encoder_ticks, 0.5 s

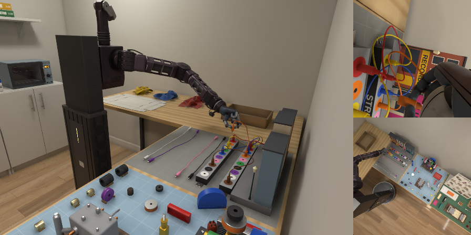R joints 80 26 116 83 -9 -9 -142, 208 -717 108, -67 -48 -56, 55 -83 6, 1, tips 14 29 90, 16 47 92, 6 38 53, -9 36 47, -19 35 42. Torso joints 663. Base. Camera -679 -1054 490, 75 56 -35, 61 -79 3
2957,2341,3364,2995,1949,1945,427,1,14,29,90,16,47,92,6,38,53,-9,36,47,-19,35,42,663,0,0,2048

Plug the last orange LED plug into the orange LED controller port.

2817,2329,3383,2888,1999,2053,488,0,18,46,80,19,31,81,6,37,53,-9,36,47,-18,35,43,663,0,0,2048
